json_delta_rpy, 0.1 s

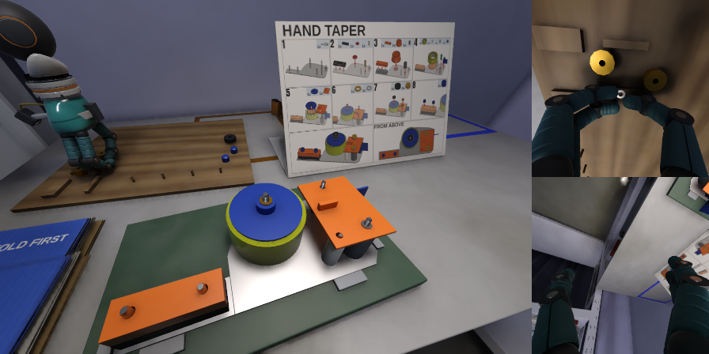R 343 -250 275, 32 -12 -94, 35 94 0, 126, tips 0 -75 146, 12 74 147, -12 74 147. L 308 514 16, -1 -1 -100, 78 62 -1, 4, tips 0 12 129, 12 -11 130, -12 -8 130. Base. Head 28 40. Camera 183 40 254, 68 36 -64, 47 -88 0

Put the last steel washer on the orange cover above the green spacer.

{"left": {"position": {"x": 0.0, "y": 0.0, "z": 2.1}, "grip": 0.02}}
